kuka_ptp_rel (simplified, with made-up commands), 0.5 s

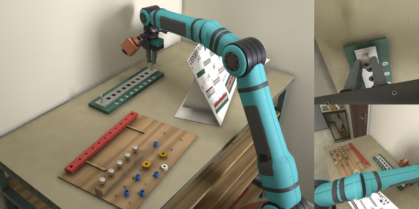R joints 15 25 71 0 84 -109, 880 -215 77, 0 0 -100, -100 -7 0, 20. Base. Camera -143 1001 878, 53 -65 -55, -78 -63 0

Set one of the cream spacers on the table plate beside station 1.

PTP_REL {A1 0.01, A2 0.13, A3 0.94, A4 0.00, A5 -1.07, A6 -0.01}
GRIP(0.0)
